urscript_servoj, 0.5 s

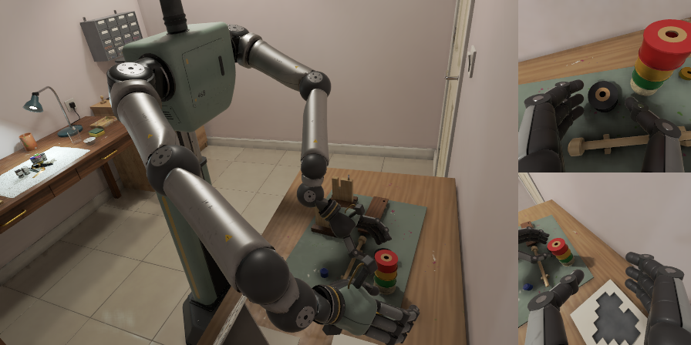R joints 70 37 -59 20 -68 32 100, 742 -367 196, 47 67 -57, 83 -55 4, 62, tips 0 -41 145, 23 39 147, 0 39 146, -23 39 146. L joints 70 -4 -117 67 -34 -57 -136, 653 -82 51, 78 0 -62, -15 -97 -19, 62, tips 0 40 145, 23 -39 146, 0 -39 147, -23 -40 147. Torso joints 831. Base. Camera 814 -811 762, -49 71 -51, 86 49 -15
servoj([1.2145, 0.6471, -1.0363, 0.3566, -1.1922, 0.5600, 1.7495]) # right
rq_move(129) # right
set_thumb([0.000, -0.041, 0.145]) # right
set_index([0.023, 0.039, 0.147]) # right
set_middle([0.000, 0.039, 0.146]) # right
set_ring([-0.023, 0.039, 0.146]) # right
servoj([1.2187, -0.0669, -2.0353, 1.1678, -0.5936, -0.9946, -2.3791]) # left
rq_move(130) # left
set_thumb([0.000, 0.040, 0.145]) # left
set_index([0.023, -0.039, 0.146]) # left
set_middle([0.000, -0.039, 0.147]) # left
set_ring([-0.023, -0.040, 0.147]) # left
set_torso([0.831])
set_base([0.000, 0.000, 0.0000])

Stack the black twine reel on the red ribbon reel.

servoj([1.2136, 0.6473, -1.0323, 0.3575, -1.1938, 0.5570, 1.7481]) # right
set_index([0.023, 0.039, 0.146]) # right
servoj([1.2027, -0.1049, -2.0845, 1.0526, -0.5252, -0.9190, -2.4123]) # left
rq_move(129) # left
set_index([0.023, -0.038, 0.146]) # left
set_ring([-0.023, -0.039, 0.147]) # left
set_base([0.000, 0.000, 0.0001])
